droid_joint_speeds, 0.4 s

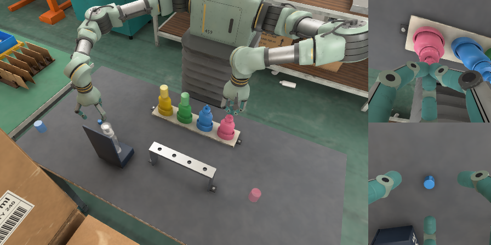R joints 82 46 -91 73 -123 98 38, 574 -364 63, 1 0 -100, -76 65 0, 77, tips 0 -47 146, 40 23 147, -40 23 146. L joints 118 40 -121 128 -103 81 13, 387 180 174, 1 0 -100, 71 -70 1, 0, tips 0 7 147, 8 -4 147, -5 -3 147. Torso joints 409. Base. Camera 1012 274 861, -56 -26 -79, -44 90 1

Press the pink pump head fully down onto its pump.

[0.00, -0.02, 0.00, -0.03, 0.00, 0.00, -0.01, 0.46, 0.000, 0.000, 0.000, 0.000, 0.000, 0.000, 0.000, 0.000, 0.000, -0.05, -0.01, -0.01, -0.02, -0.04, -0.03, 0.02, 1.00, 0.000, 0.000, 0.000, -0.002, 0.002, -0.001, 0.002, 0.001, 0.001, -0.001, 0.000, 0.000, 0.000]
